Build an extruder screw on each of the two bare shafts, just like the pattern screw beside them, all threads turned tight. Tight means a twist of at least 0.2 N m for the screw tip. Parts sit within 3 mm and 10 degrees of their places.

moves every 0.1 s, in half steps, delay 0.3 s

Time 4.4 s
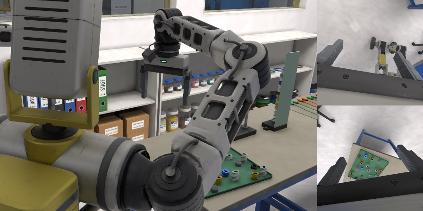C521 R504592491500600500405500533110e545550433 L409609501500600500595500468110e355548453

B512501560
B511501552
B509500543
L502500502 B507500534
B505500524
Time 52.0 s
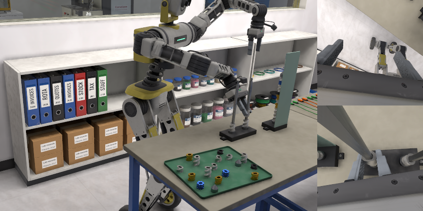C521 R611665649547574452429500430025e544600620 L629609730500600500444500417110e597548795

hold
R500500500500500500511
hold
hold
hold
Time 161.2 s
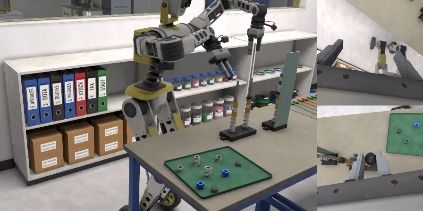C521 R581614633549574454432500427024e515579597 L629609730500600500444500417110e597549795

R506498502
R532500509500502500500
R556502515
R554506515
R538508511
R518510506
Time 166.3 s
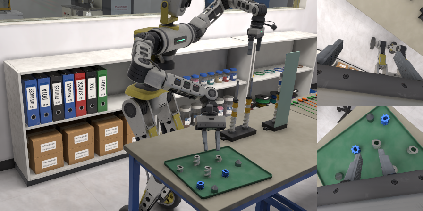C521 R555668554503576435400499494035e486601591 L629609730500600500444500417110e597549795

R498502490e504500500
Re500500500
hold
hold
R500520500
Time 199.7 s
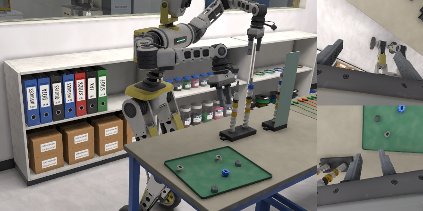C521 R573639594522595477428500431036e489590590 L629609730500600500444500417110e596549795

R502570412478502478500
R500570414476504476500
R500568414476504476500
R498562420480502480500
R495552430486502486500
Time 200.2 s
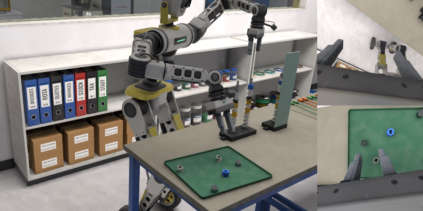C521 R572658569534586462426500433036e482598591 L629609730500600500444500417110e596549794

R495538444490502490500
R495524460
R496514478
R498506492
Re506492498
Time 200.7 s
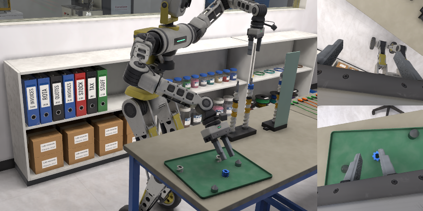C521 R571672551544575450425500434036e481604592 L629609730500600500444500417110e596549794

R502498500
hold
hold
R500522500
R500542500
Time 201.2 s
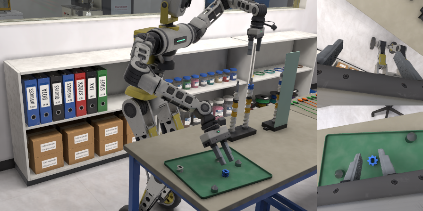C521 R571673549544574450425500434036e482603591 L629609730500600500444500417110e596548794

R500552500
R500546500
R500534500
R500520500
R500510500
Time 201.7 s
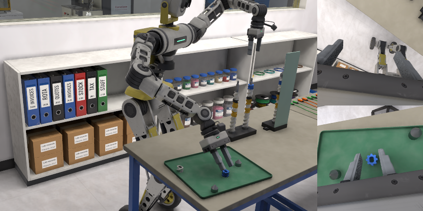C521 R571682549544574450425500434036e485608592 L629609730500600500444500417110e596548794

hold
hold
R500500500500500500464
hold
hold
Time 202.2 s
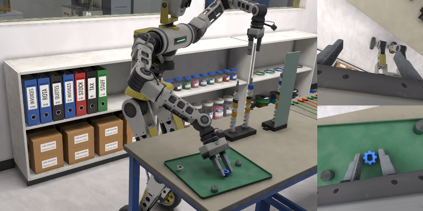C521 R571686548544574450425500434036e486609593 L629609730500600500444500417110e596548794

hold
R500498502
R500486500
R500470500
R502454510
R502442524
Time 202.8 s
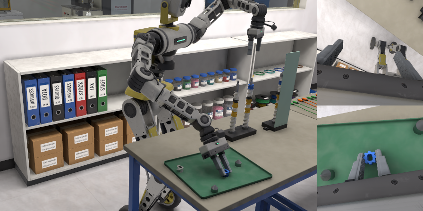C521 R571685549544574450425500434024e485609592 L629609730500600500444500417110e596548794

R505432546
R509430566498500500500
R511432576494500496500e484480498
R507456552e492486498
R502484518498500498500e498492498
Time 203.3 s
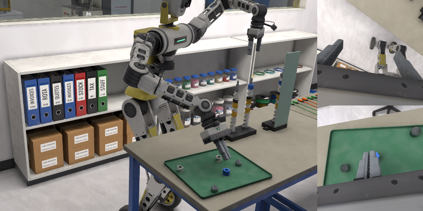C521 R572669558544574449425500434000e480603591 L629609730500600500444500417110e596548794

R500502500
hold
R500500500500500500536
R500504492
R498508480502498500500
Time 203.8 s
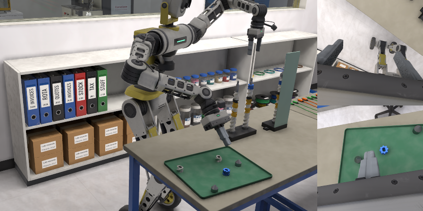C521 R573663564546572447425500434000e479601591 L629609730500600500444500417110e596549794

R497514466502496502500
R497518452502494502500
R499526454504492502500
R497532462502494502500
R498532474502496502500
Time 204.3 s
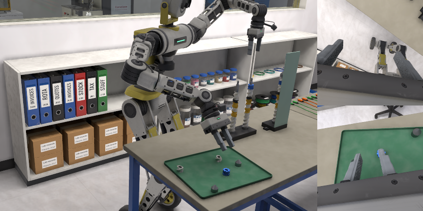C521 R572666558546573449426500432036e479602591 L629609730500600500444500417110e596549794

R500526486502496502500
R500516492
hold
hold
R500502502
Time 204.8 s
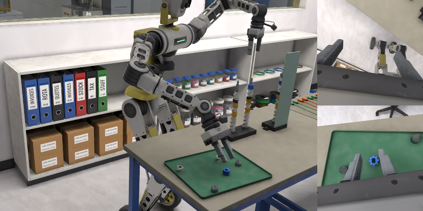C521 R572673551547575453429500429036e481604591 L629609730500600500444500417110e596549794

R500520500
R500540500
R500550500
R500548500
R500534500
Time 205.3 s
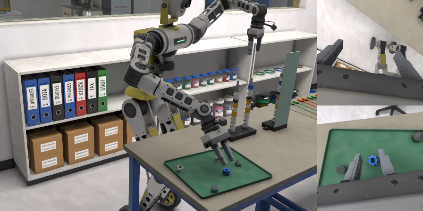C521 R572677551547575453429500429036e482606592 L629609730500600500444500417110e596549794

R500520500
hold
R500502500
hold
R500500500500500500464
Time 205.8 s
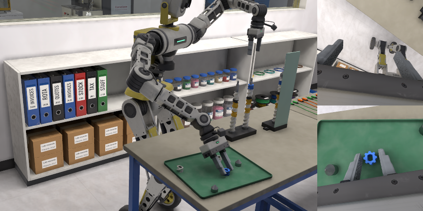C521 R572685551547574453429500429036e485610593 L629609730500600500444500417110e596549794

Re504494498
hold
hold
R500494500 L500500500
R500482500
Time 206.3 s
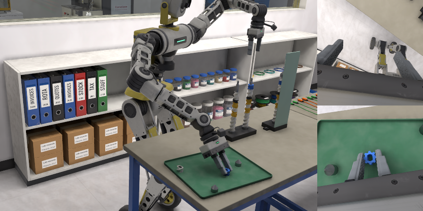C521 R572685551547574453429500429024e485609592 L629609730500600500444500417110e596549794

R502462506
R502446514
R503440534
R505436560
R509436578500502500500
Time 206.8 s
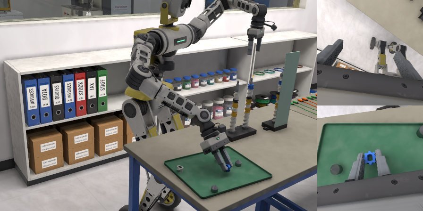C521 R572678552547574453429500429024e482606592 L629609730500600500444500417110e596549794

R510438582500504500500e498482498
R510440582500504500500e508484498
R510440582500504500500e514486498
R510440584500504500500e522488498
R510442586500504500500e530488497
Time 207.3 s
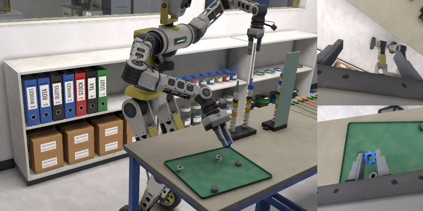C521 R574663570546574452428500431024e479602591 L629609730500600500444500417110e596549794

R512442586500504500500e538488497
R512440584500504500500
R510440584500504500500
R510440586500504500500
R512440584
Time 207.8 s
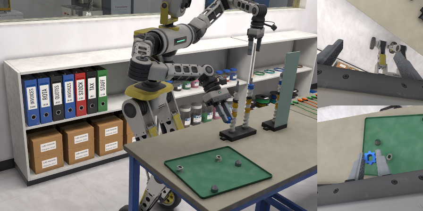C521 R576647592545574450426500433024e485598590 L629609730500600500444500417110e596549794

R512440584
R510440584e578468516
R510438584e578460522
R509440576e571442527
R507448566e557430529
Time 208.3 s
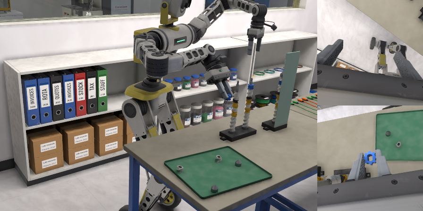C521 R578630615544574449424500435024e501594592 L629609730500600500444500417110e596549794

R505458550e539432527
R505468534e522442522
R502482518e508458514
Re502482506
hold
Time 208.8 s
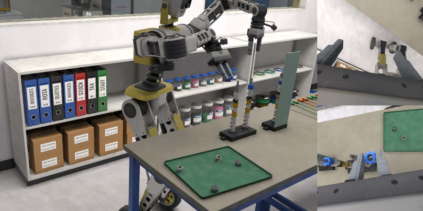C521 R580616633544574449424500435024e518579599 L629609730500600500444500417110e596549794

hold
R500498500
R518500504e510492508
R548502509e528478523
R560504511e537482527
R550506509500500500500
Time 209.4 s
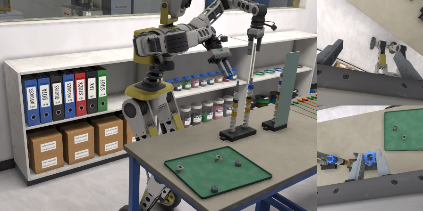C521 R581615634544574449424500435024e520573601 L629609730500600500444500417110e596549794

R530510503
R510512502
R502514500
R500520500
R500526500
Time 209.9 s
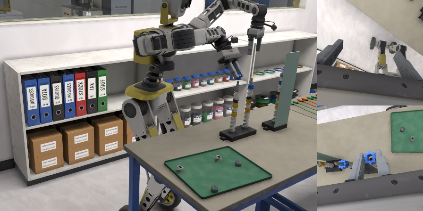C521 R592616636543574449424500435024e526571606 L629609730500600500444500417110e596549794

R500530500
R500536500
R498544500
R500540500
R500526502
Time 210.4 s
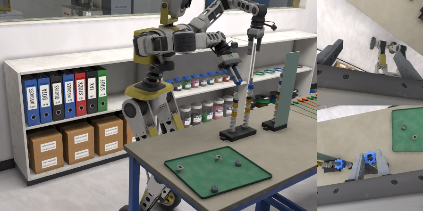C521 R592622636544574449424500435024e527574605 L629609730500600500444500417110e596549794

R500512502
hold
hold
R500502500502500502512
hold
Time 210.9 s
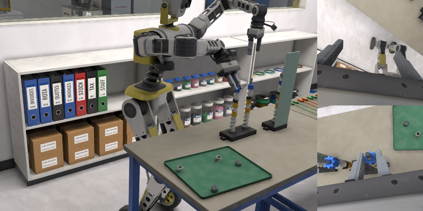C521 R592630636544574449424500435024e528579605 L629609730500600500444500417110e596549794

R500502500500500500500
hold
R494494506
R484482518
R468470525500498500500
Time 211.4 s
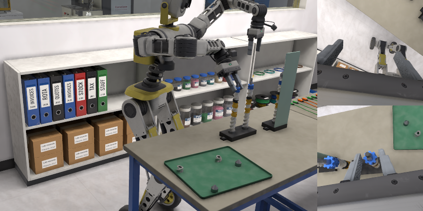C521 R592631636543574449424500435036e528579605 L629609730500600500444500417110e596549794

R450462521500494500500e480470492
R440454499502488502500
R439448469504482504500
R447454445508478510500
R459464435512476516500
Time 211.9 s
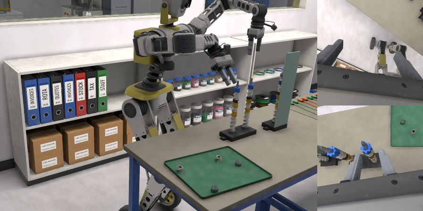C521 R582622640546575452427500431036e523573603 L629609730500600500444500417110e596549794

R471478433516476520500
R479494432516476522500
R483510432514476522500
R487524432512476522500
R491536434510474522500
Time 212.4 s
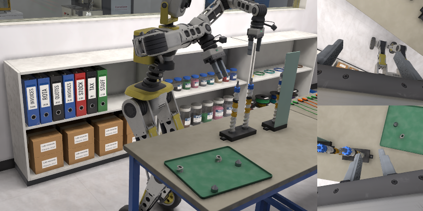C521 R572614625544584469442500418036e499574593 L629609730500600500444500417110e596549795

R493546434508470520500
R493556434506468514500
R495566434502466508500
R497572438500466502500
R499576442498466494500e466528501
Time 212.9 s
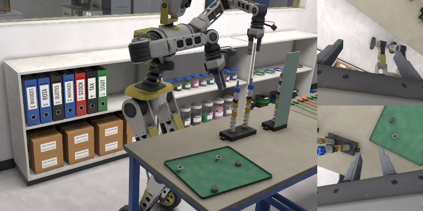C521 R569625605531594490467501406036e484583591 L629609730500600500444500417110e596549795

R499576448496468484500e460526503
R499572456498470478500e458526505
R501570462500474476500
R501568466500476474500
R501568468501476472500
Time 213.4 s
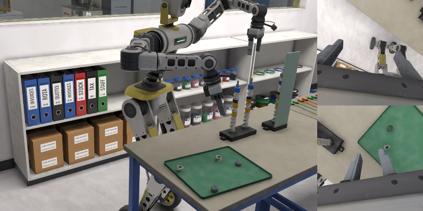C521 R569645591541591499497501400036e475591591 L629609730500600500444500417110e596549794

R501568470503478470500
R499568470503480472500
R497564472502482478500
R498554480500486486500
R498542488500490494500
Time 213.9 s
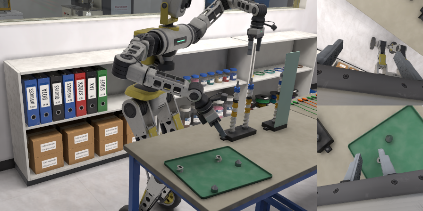C521 R569664582561578512518501402036e469599592 L629609730500600500444500417110e596549794

R500526494
R500510498
hold
hold
R500500500
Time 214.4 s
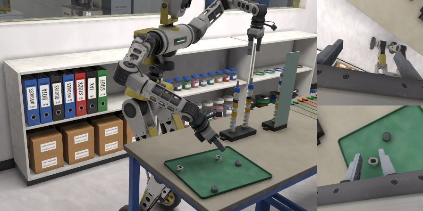C521 R569673579565574517525500403036e471604593 L629609730500600500444500417110e596549794

R500504500
R500522500
R500540500
R500550502
R500546500
R500534500
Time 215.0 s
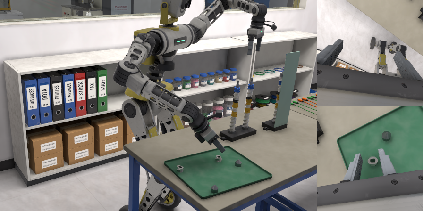C521 R569675578565574517525500403036e472605593 L629609730500600500444500417110e596549794

R500522500
hold
hold
hold
R500500500500500500464
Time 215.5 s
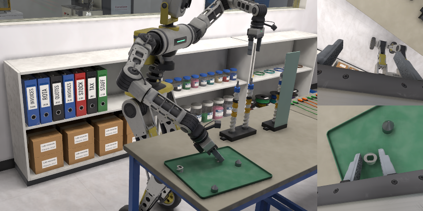C521 R569686579565574517526500403036e475610593 L629609730500600500444500417110e596549794

hold
hold
hold
R500494500
R500482500
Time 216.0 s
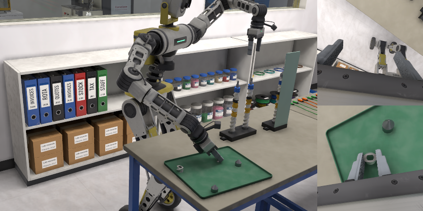C521 R569685579565574517525500403025e475610593 L629609730500600500444500417110e596549794

R500462500
R500442502
R502424504500502500500
R506410512500506500500e474456498
R512404522502512496500e470454501
R515402532502520490500
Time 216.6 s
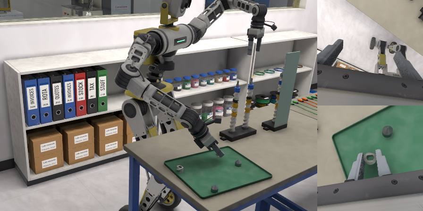C521 R569676579565574517525500403025e471604593 L629609730500600500444500417110e596549794

R519406538502526488500
R521410544502528486500
R525416548502530486500
R525424552502532488500
R525428554502534490500
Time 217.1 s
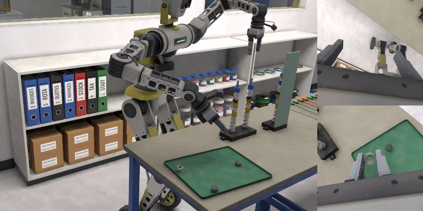C521 R572653585570571507511499401025e464596593 L629609730500600500444500417110e596549794

R527430557500534492500
R529432559500536494500
R531436563500536498500
R533442567502536502500
R533450571502536506500e634472495
